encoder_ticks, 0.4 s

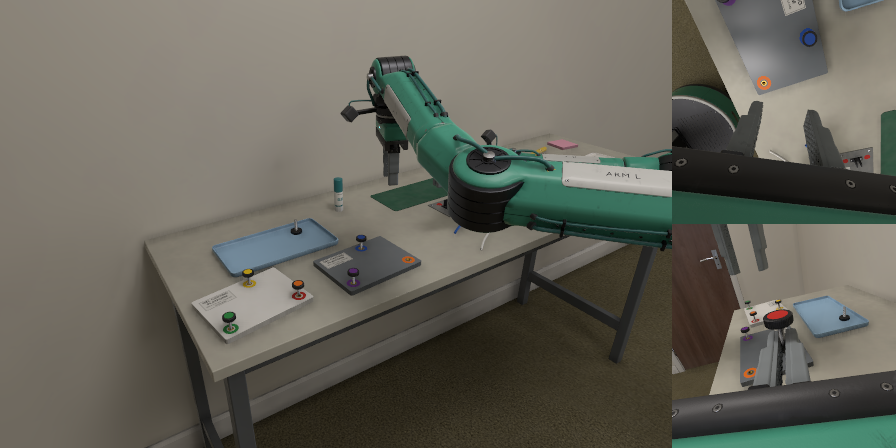R joints 65 -3 -65 47 -37 36 -89, 750 244 147, 17 99 -1, 99 -17 0, 5. L joints 89 42 -71 62 81 -106 -97, 729 409 208, 0 -1 -100, 90 -43 0, 42. Torso joints 563. Camera -41 1001 590, 77 -45 -46, -52 -85 -3
2786,2011,1310,2580,1626,2460,1033,5,3059,2529,1240,2758,2969,847,945,42,563

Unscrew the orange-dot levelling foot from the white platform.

2789,2012,1309,2583,1626,2458,1036,4,3058,2598,1223,2704,2963,871,733,42,560
